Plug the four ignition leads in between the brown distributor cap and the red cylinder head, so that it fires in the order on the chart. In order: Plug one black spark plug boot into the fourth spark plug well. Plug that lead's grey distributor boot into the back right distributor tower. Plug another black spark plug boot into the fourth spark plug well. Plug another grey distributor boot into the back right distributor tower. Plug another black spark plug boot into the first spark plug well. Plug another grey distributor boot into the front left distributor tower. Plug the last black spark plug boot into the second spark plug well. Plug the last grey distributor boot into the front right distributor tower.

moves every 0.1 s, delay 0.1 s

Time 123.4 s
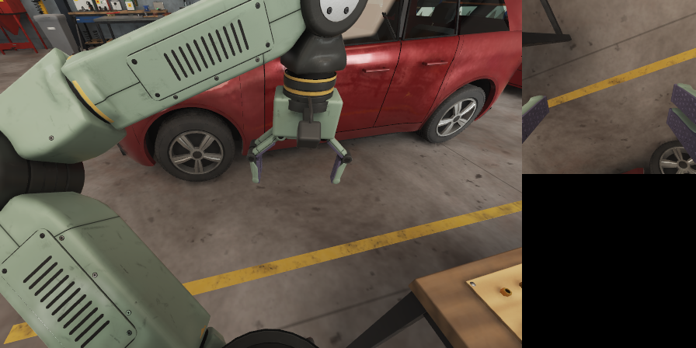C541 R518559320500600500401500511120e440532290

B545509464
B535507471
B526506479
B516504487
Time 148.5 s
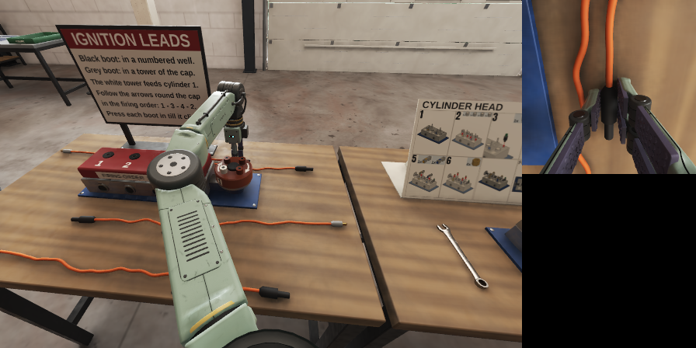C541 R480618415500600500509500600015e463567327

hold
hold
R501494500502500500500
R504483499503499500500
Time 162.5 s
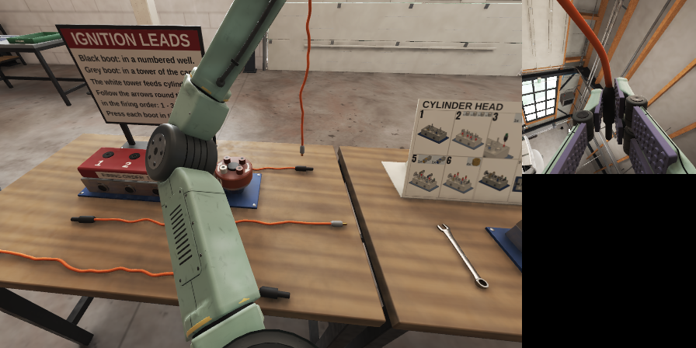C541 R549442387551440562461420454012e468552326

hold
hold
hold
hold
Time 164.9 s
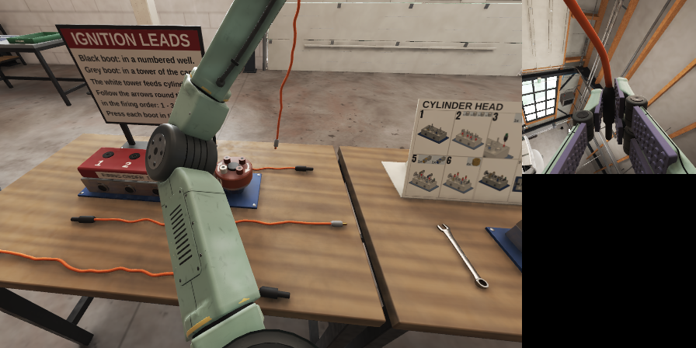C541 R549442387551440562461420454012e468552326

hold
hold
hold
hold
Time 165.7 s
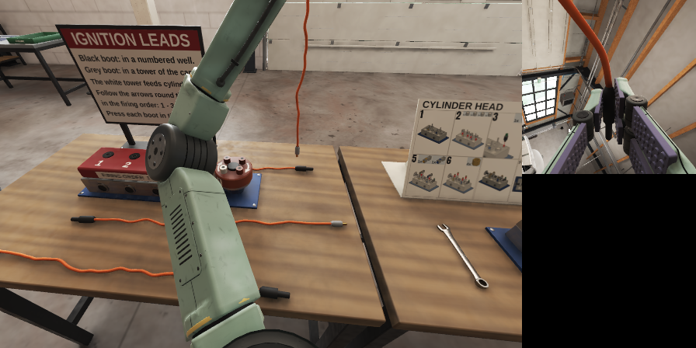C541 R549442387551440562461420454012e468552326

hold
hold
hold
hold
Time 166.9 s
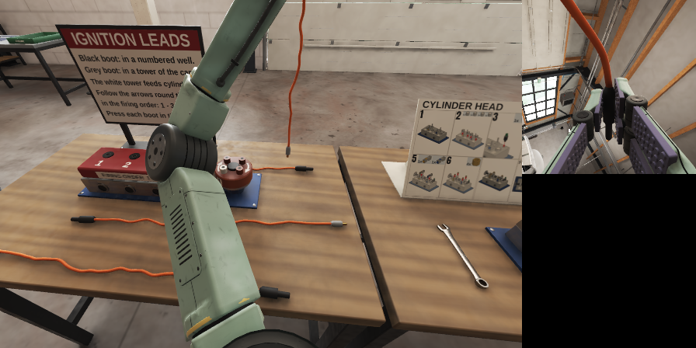C541 R549442387551440562461420454012e468552326

hold
R498501490501500500500
R494503480502500501500
R486507471506498503500
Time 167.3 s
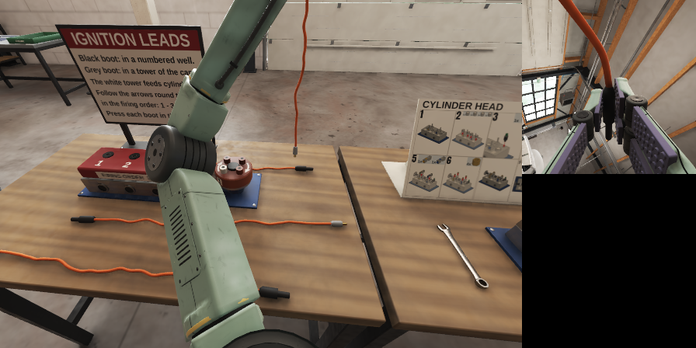C541 R548443382551439561461421453012e466553325

R479513469511496504500
R473519470514495506500
R470523472516494508500
R466527475516493509500
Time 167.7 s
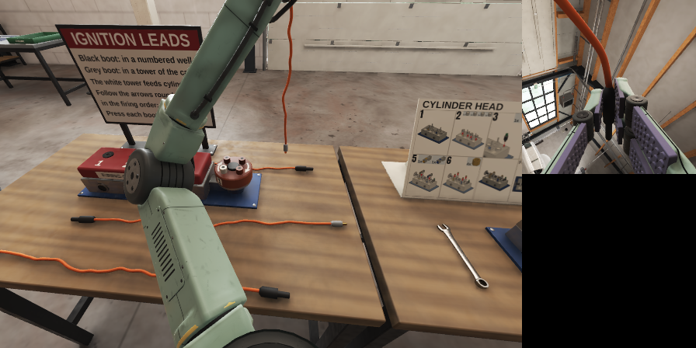C541 R537451370552433553472428436012e453564320

R463532479515493510500
R462534486512493511500
R461537492510492511500
R461538496508492511500
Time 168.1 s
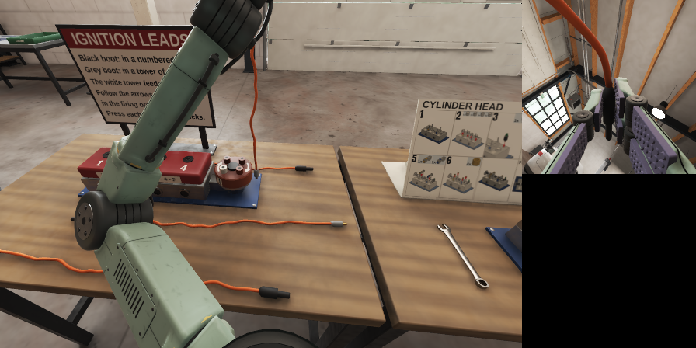C541 R521465363556431547490439422012e435575304

R461538499506493511500
R460538501504494511500
R461538501502494511500
R461539502501493511500
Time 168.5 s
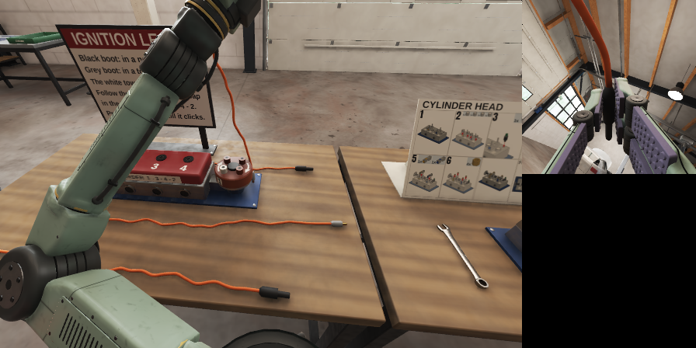C541 R504482362561437548508444417012e421579280

R462537503500493511500
R461538504499493511500
R461538504498493511500
R461537504498493511500
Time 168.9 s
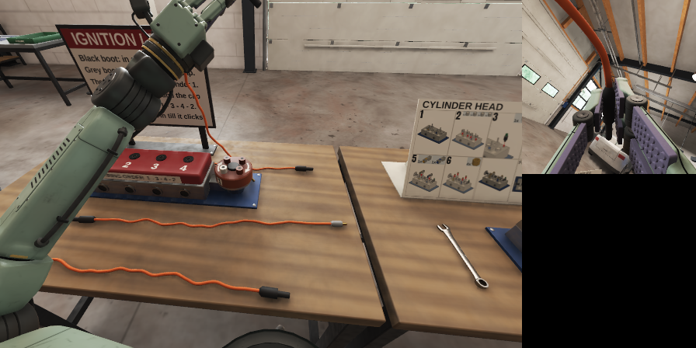C541 R487499364565447555525446420012e415577259

R461538504497492511500
R461538504497492511500
R461539505497491512500e501489468
R462540507497491512500e501489472
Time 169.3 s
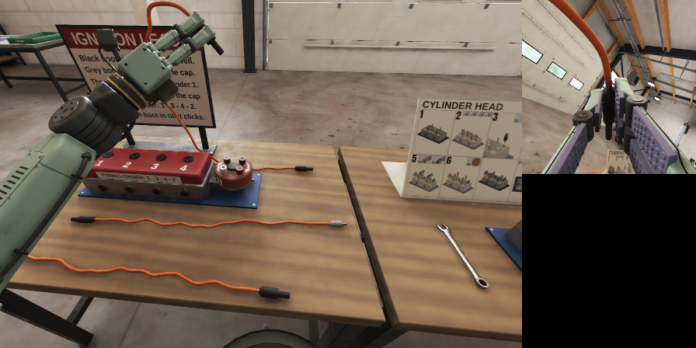C541 R470515365565460565543449426012e415574243

R463539508497491512500
R464540509497491512500
R463542511497490513500
R465541512498489513500
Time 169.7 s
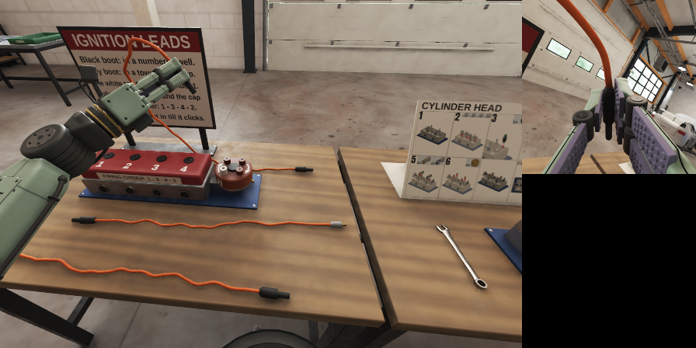C541 R455534369561474575561455435012e415574236

R465541512498489513500
R465541513498489513500e501497495
R465542514499489514500
R466543515499488515500
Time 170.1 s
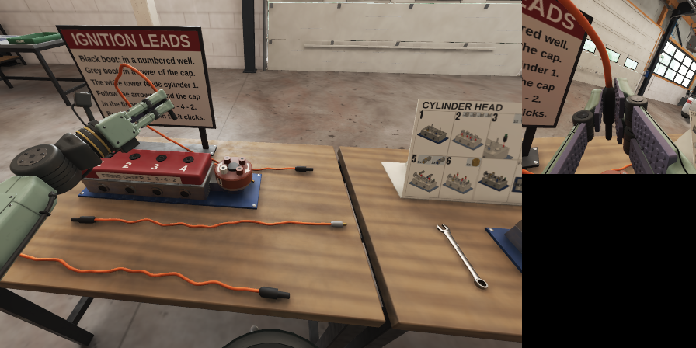C541 R439551375552487584578468447012e415574234

R468542516499488514500
R470543515500488515500
R473541515500488515500
R480535512500489513500
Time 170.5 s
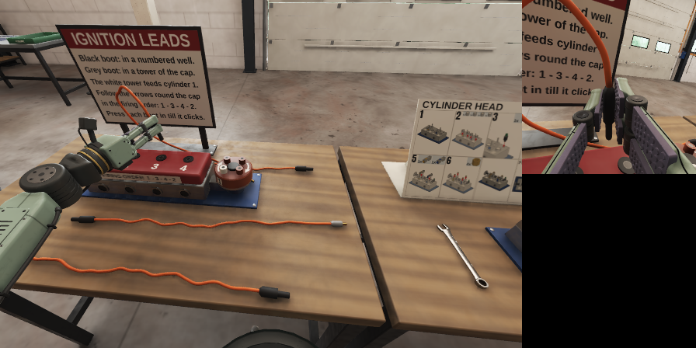C541 R426569381539496592591486461012e415579235

R488530510500491511500
R495523507501494509500
R500516504501497506500
R501508502500498503500
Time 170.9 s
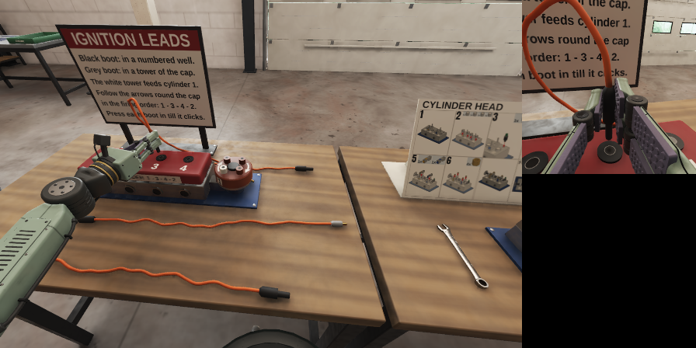C541 R423580384530500595595500470013e415584236

hold
hold
hold
hold
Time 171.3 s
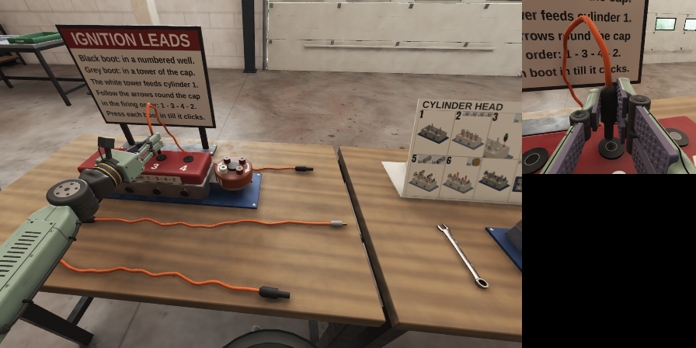C541 R423580385529501596596500471017e415583236

hold
hold
hold
hold
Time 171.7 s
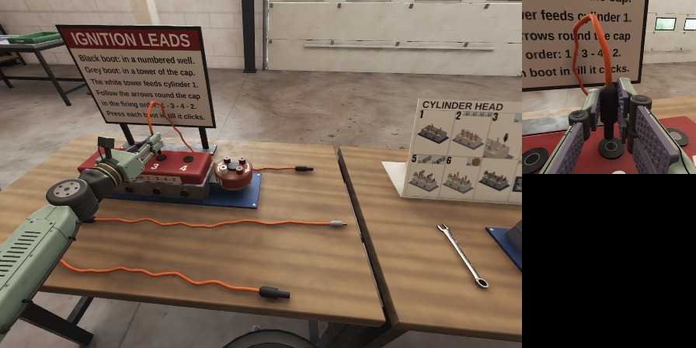C541 R423580385529501596596500471018e415583236

hold
hold
hold
hold
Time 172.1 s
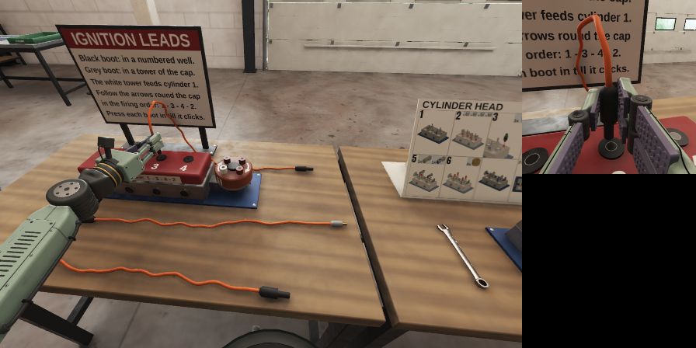C541 R423580385529501596596500471018e415583236

R499491501
R500480502500501499500
R506468505500503496500
R514461508500505493500
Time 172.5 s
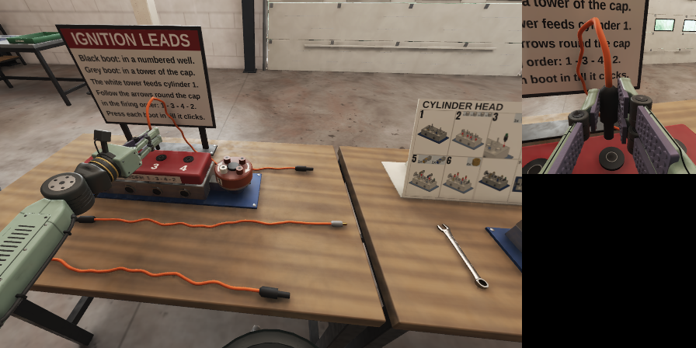C541 R424572386531500595595497469018e415578238

R521457510500506491500e500471513
R525455510500507489500e501472514
R527455510500508488500e501479518
R529454510500508488500e501484519
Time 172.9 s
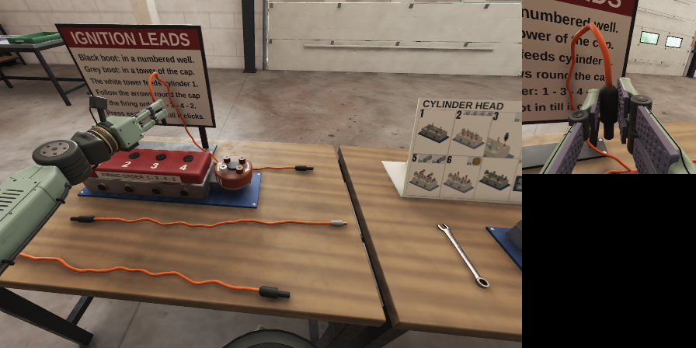C541 R434553390540495591590483459018e415566244

R528456509500508488500e502484518
R530455508500508488500e503484519
R531456508500508489500
R529457508500507489500
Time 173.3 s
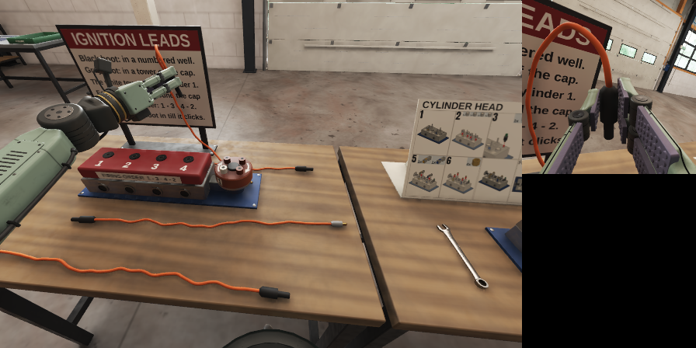C541 R447534394550488586580468450018e416559252

R530457508500507488500
R531456508501507488500
R532456507501507488500
R532456506501507488500
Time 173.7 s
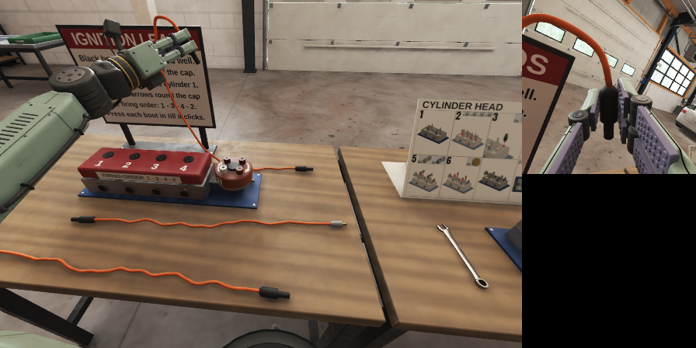C541 R460516397556479580567455441018e419554261

R531457506501507489500
R532458505501507489500e509487522
R532458505501506488500e510488522
R533457504501506488500e510491523
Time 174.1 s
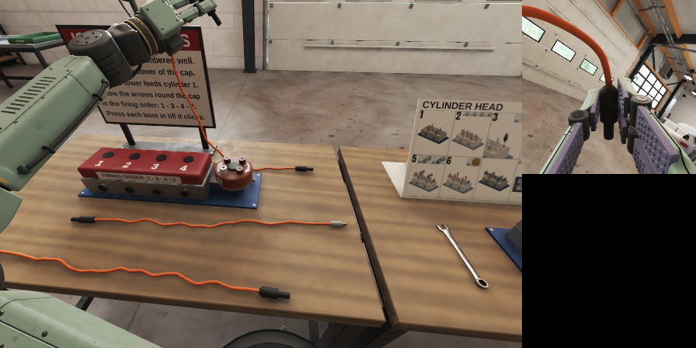C541 R474497400559469574552445435018e423548271

R532458503501506489500e510495523
R534458502501506488500e511495525
R534460501501506488500e512496525
R535460500501505488500
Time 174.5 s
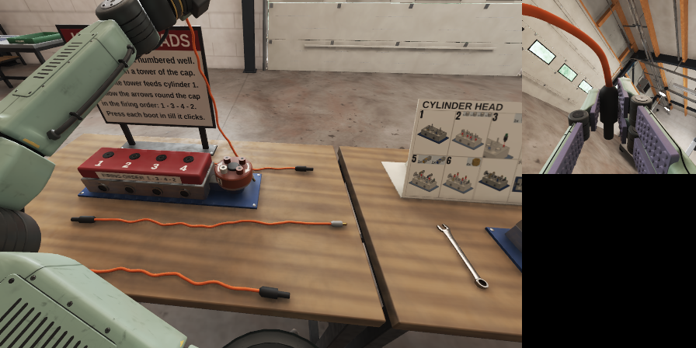C541 R489479401560458568535438430018e428545282

R537460498501505488500
R537462496500505488500
R538464495500505488500
R539466493500505489500
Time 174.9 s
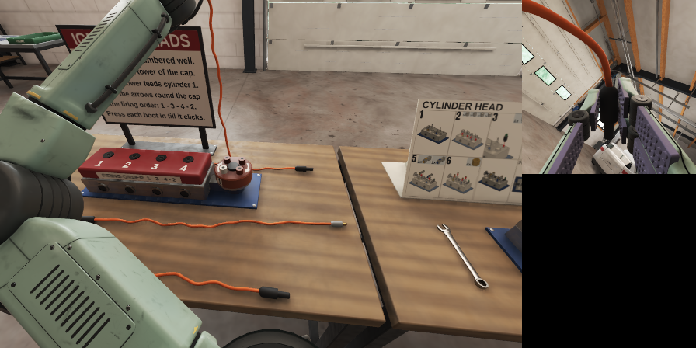C541 R505463400556447564518433428018e435544293

R542470490499506489500
R544474486497506490500
R546481482496506491500
R547486479496506492500
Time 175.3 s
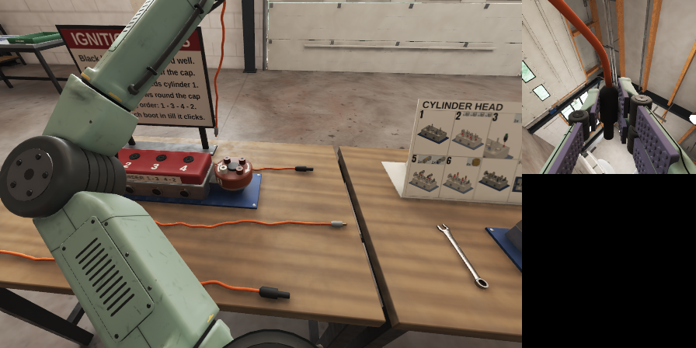C541 R523452394553442561502428430018e443544304

R548491477496507493500
R547495476495507494500
R547498473494508495500
R547500471494508495500
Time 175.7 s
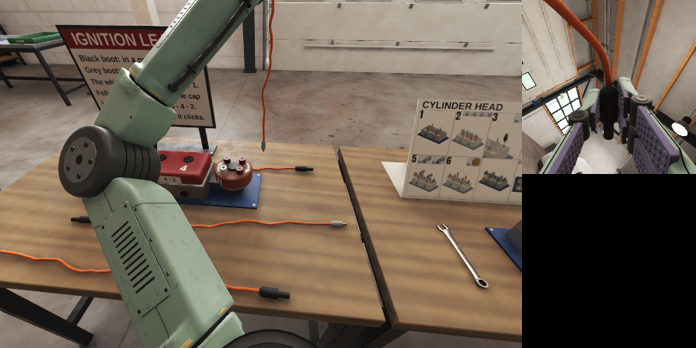C541 R544449384554441560487424437018e452545313

R546502471493508496500
R544504471492507496500
R543506469491507497500
R543507468491507497500
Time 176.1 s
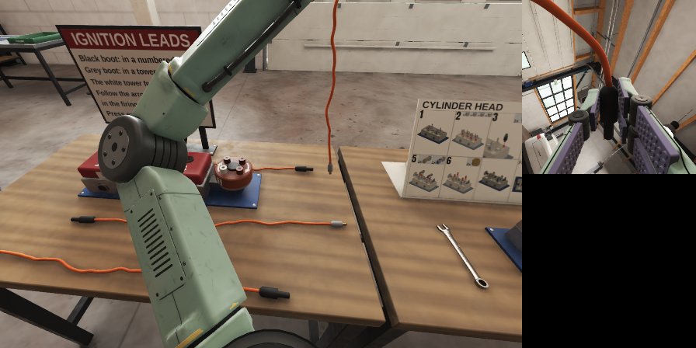C541 R563451371557445561476418448018e461544319

R537507472491506497500
R531508476491505497500
R522506482492504498500
R514504488494502498500
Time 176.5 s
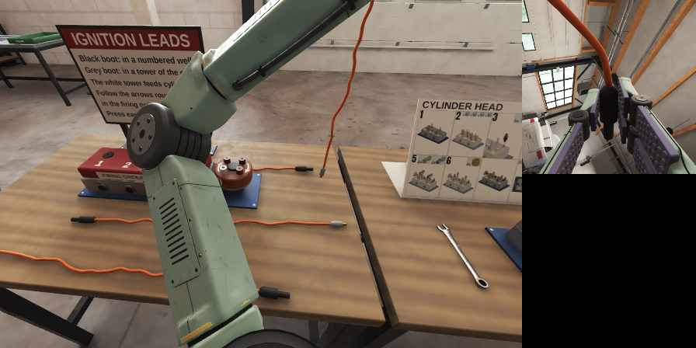C541 R576454361560451563469413462018e469541322

R507502494496501499500
hold
hold
hold
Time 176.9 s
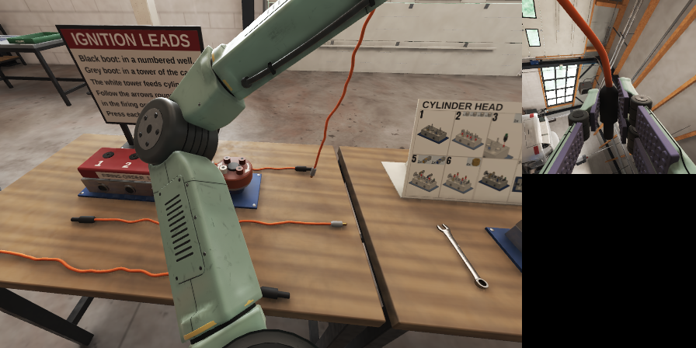C541 R578454359560452565468412465018e471540322

hold
hold
R499511499
R497524498501500502500
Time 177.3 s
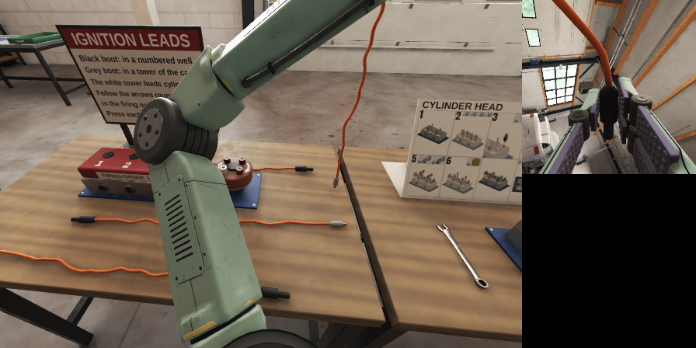C541 R578456359560452565468412465018e470541322

R494536498504499505500
R492543498507498509500
R488547498509497513500
R483545498510496515500
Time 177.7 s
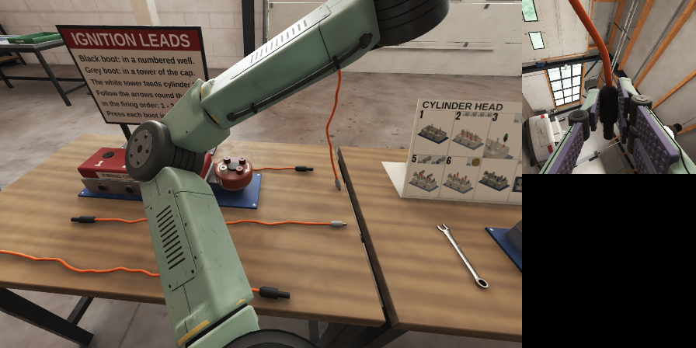C541 R574473358563454562479413456018e460551321

R475542499510495516500
R468539501510494516500e452510464
R461533504509493514500e452508458
R455529504509493513500
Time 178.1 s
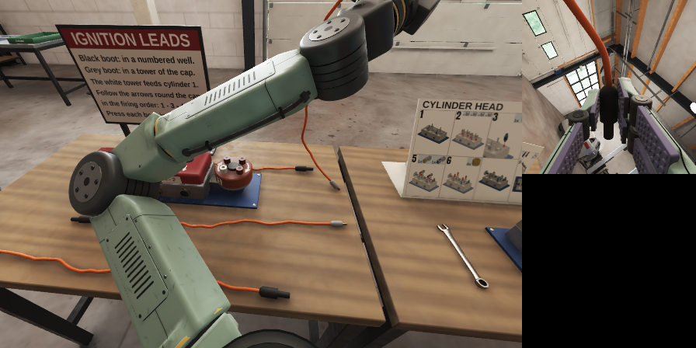C541 R561490358567459562503418443018e441557307

R453525504508493513500
R451525505508492512500
R450523506507492512500
R451522506506492511500
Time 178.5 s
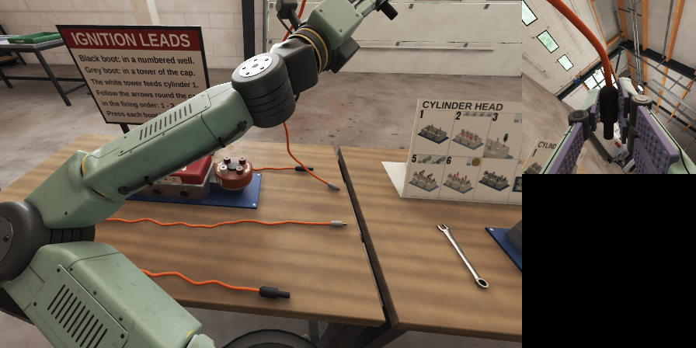C541 R540501360567464565524428435018e424561285

R451521506505492510500
R451521505504492510500
R451521506504492510500
R451521506504492510500
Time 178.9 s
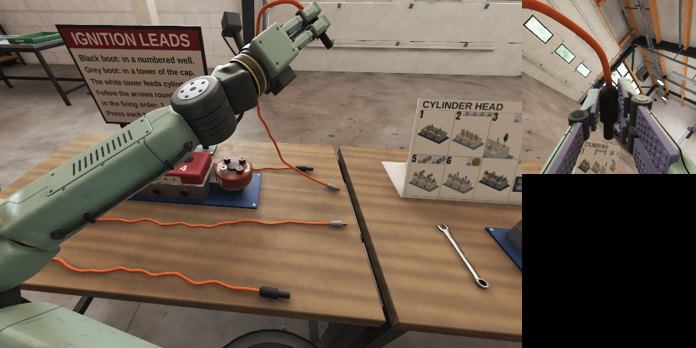C541 R519510362564469570542438434018e417562262

R450523507503492510500
R451523508502492510500
R452525509501492510500
R454526510501493509500
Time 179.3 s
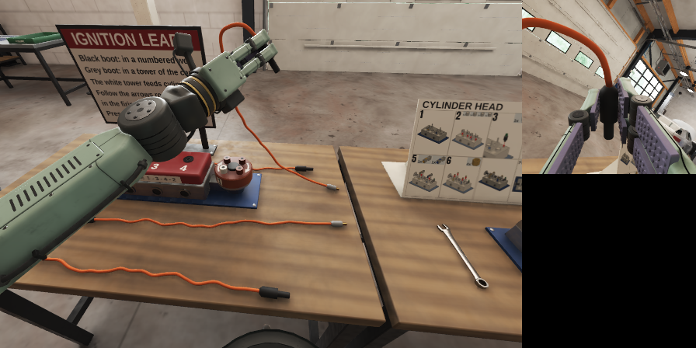C541 R498521365560475576558447438018e416562245

R453527511501493509500
R454528511500493509500
R455528511500492509500
R455529511500492509500
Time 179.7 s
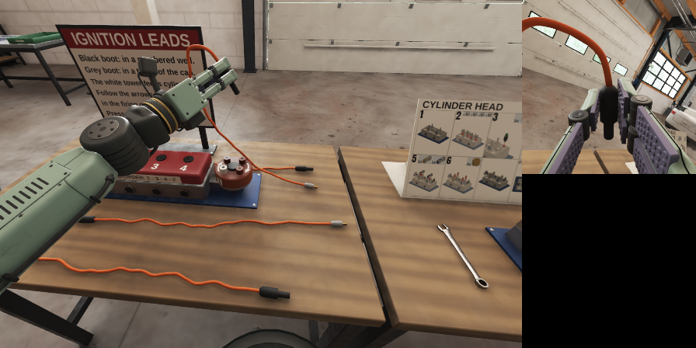C541 R478533370554481582570456444018e416564236

R455530511500493509500
R455530510500493509500
R457530510500493509500e501501493
R457531511500493509500e500503495
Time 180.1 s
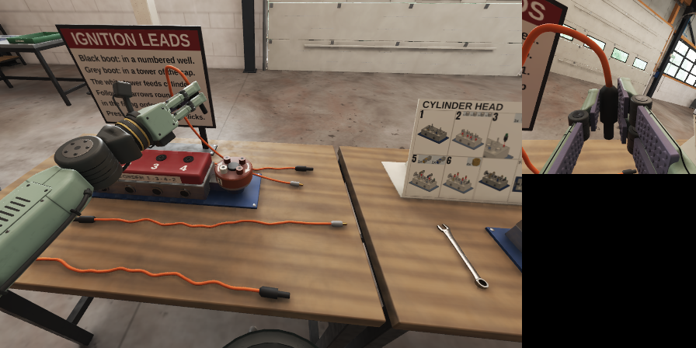C541 R458546374547488587581467451018e416567232

R456531511499493509500e500505499
R457532511499492509500
R458533511500492510500
R458533511500493511500
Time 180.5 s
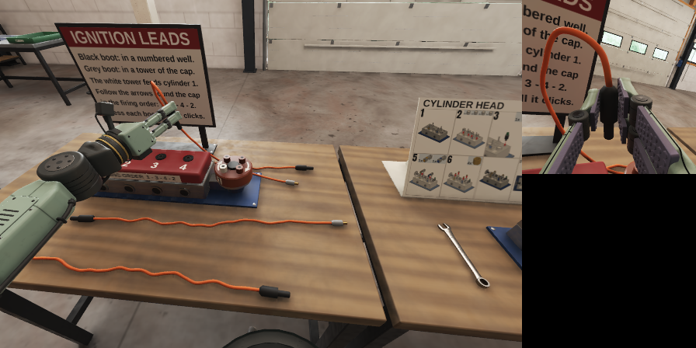C541 R440559379539494592589478460018e416570232

R458536511500493511500
R463536511500493511500
R474531509501494510500
R485525507501496508500
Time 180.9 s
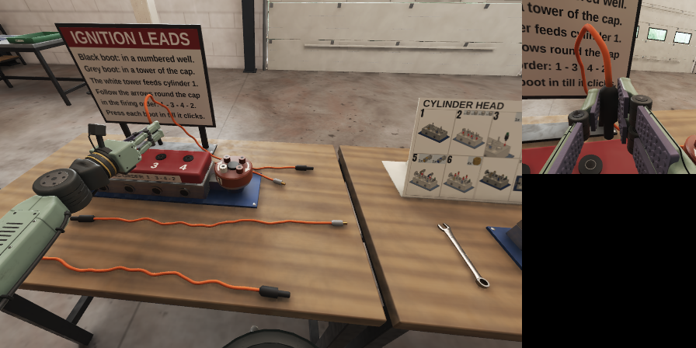C541 R424574383531499595595494469018e415578235

R495518505501497506500
R500513504500498504500
R502506502500500502500
hold
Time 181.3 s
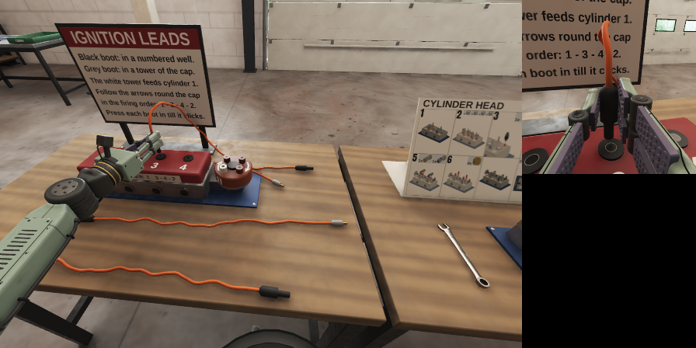C541 R423579385529500596596500471018e415581236

hold
hold
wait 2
R500501499
R500503499
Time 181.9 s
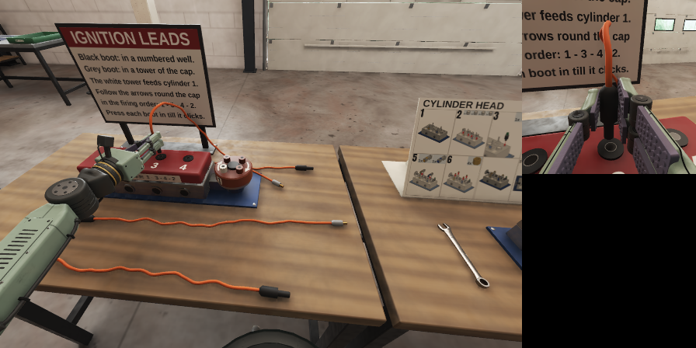C541 R423579385529500596596500471018e415581236

R500504499499500500500
R500504499
R500503498
R501503498499500500500
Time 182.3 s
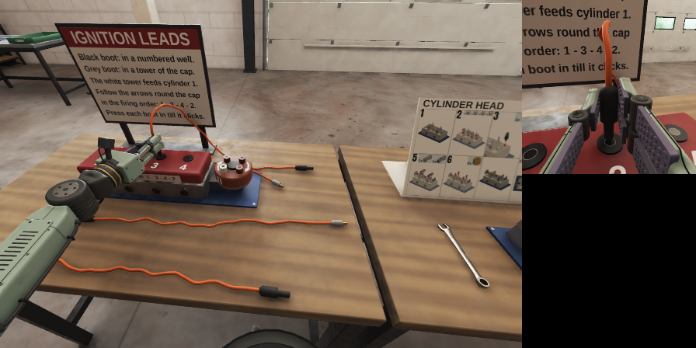C541 R423581384529501596596500471018e415581236

R501504499
R500505500
R500506500
R500506500
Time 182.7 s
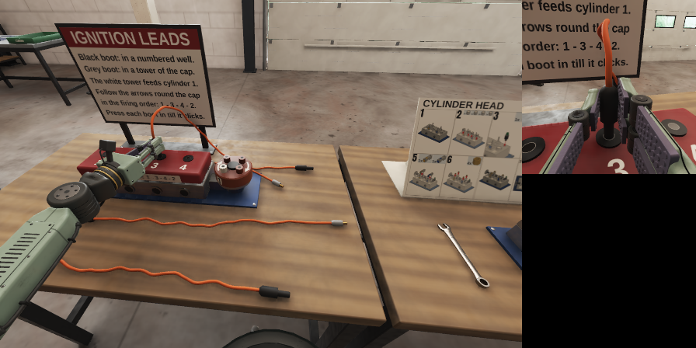C541 R424583384529502596596499471018e415582235

R500505500
R500505500
R500506500
R500508500
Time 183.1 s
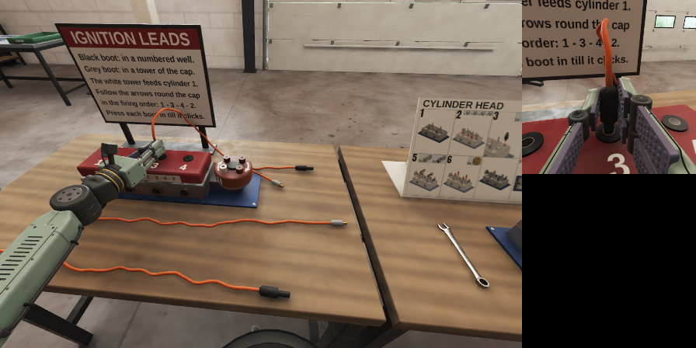C541 R424585384529502596596500471018e415584235

R500509500
R500507500499500501500
R500508501
R500510501
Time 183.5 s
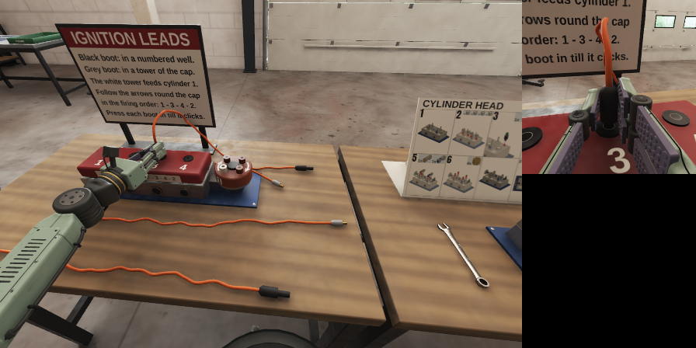C541 R424587384529502596596500471018e415585236

R500511501
R500513501
R500511501e500498501
R500511501e500498501
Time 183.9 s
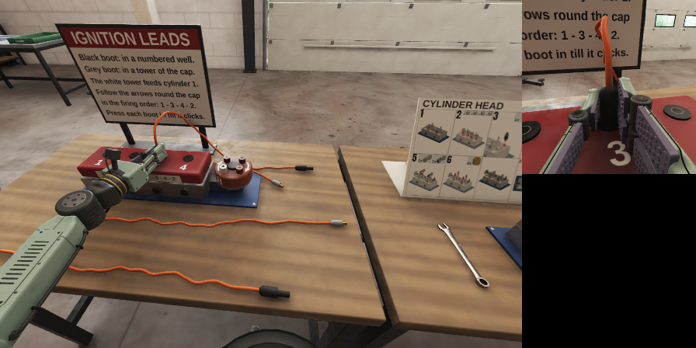C541 R424589384529502596596500471018e416587236

R500510501e500499500
R500508501
R500505501498500500500
R500503501
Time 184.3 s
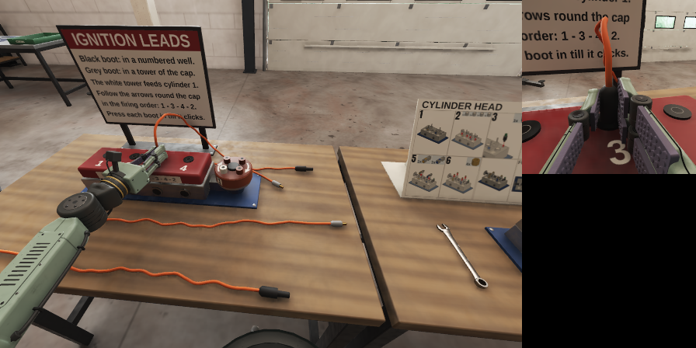C541 R424589384529501596596500471018e416587236

R500501501499500500500
R500499501
R500498500
hold
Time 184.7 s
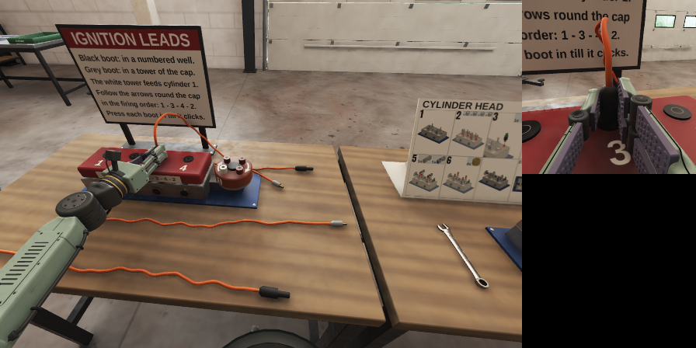C541 R424589384529502596596500471018e416586235

R500498500
hold
R500500500
hold
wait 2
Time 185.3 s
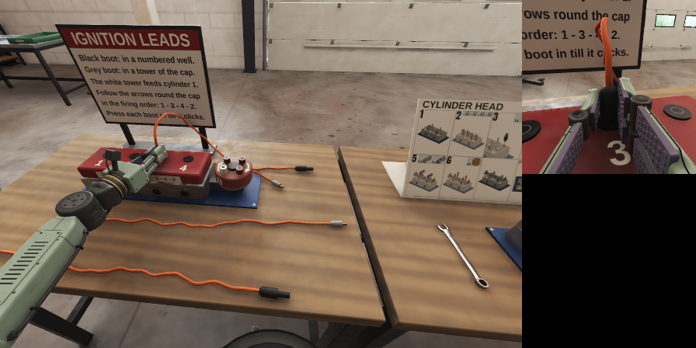C541 R424589384529502596596500471018e416586235

hold
R500499500500500500513
hold
R499498499
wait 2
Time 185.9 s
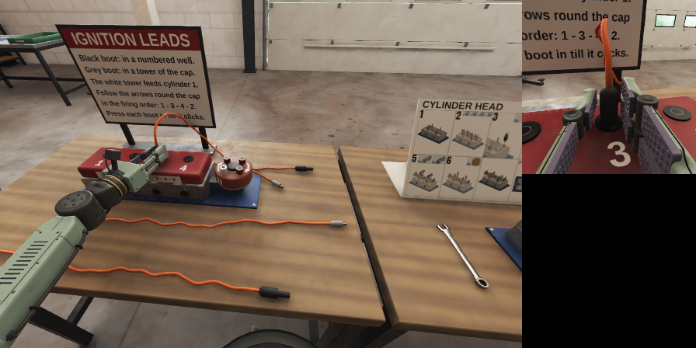C541 R423589384529502596596500471031e416585235

hold
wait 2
R498501495
R494502486499500500500
R493500479499499500500
